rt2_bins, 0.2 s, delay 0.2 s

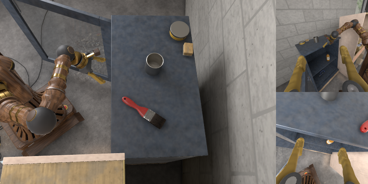R 473 -358 519, 50 -40 -77, -62 -79 0, 100. L 401 109 727, 25 -96 -12, -95 -27 14, 100. Camera 262 -775 1492, 27 22 -94, 76 -64 7

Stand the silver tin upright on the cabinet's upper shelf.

0 153 111 153 129 130 130 0 128 128 128 128 128 128 0
